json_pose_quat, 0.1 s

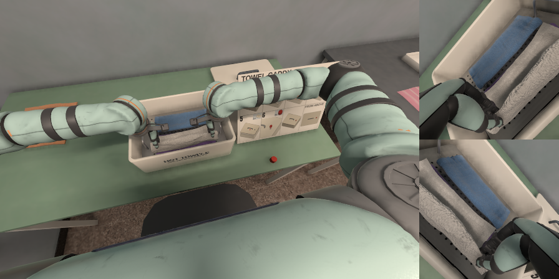R 369 -93 923, -37 0 -93, 93 0 -37, 1, tips 12 28 105, 18 41 105, 6 43 106. L 368 111 923, -37 0 -93, -93 -1 37, 1, tips 13 -29 106, 18 -43 106, 7 -42 105. Base. Camera 98 -15 1403, 45 -12 -88, -22 -97 2
{"right": {"position": [0.369, -0.093, 0.923], "rotation": [0.133, -0.693, -0.696, 0.135], "gripper": 0.001, "thumb": [0.012, 0.028, 0.105], "index": [0.018, 0.041, 0.105], "middle": [0.006, 0.043, 0.106]}, "left": {"position": [0.368, 0.111, 0.923], "rotation": [0.132, 0.696, -0.692, -0.135], "gripper": 0.001, "thumb": [0.013, -0.029, 0.106], "index": [0.018, -0.043, 0.106], "middle": [0.007, -0.042, 0.105]}, "base": [0.000, 0.000, 0.000]}

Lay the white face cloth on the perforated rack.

{"right": {"position": [0.377, -0.094, 0.916], "rotation": [0.145, -0.687, -0.696, 0.149], "gripper": 0.000, "thumb": [0.017, 0.058, 0.091], "index": [0.015, 0.023, 0.096], "middle": [0.004, 0.034, 0.101]}, "left": {"position": [0.376, 0.113, 0.917], "rotation": [0.145, 0.694, -0.690, -0.147], "gripper": 0.000, "thumb": [0.016, -0.061, 0.091], "index": [0.016, -0.024, 0.096], "middle": [0.005, -0.032, 0.100]}}
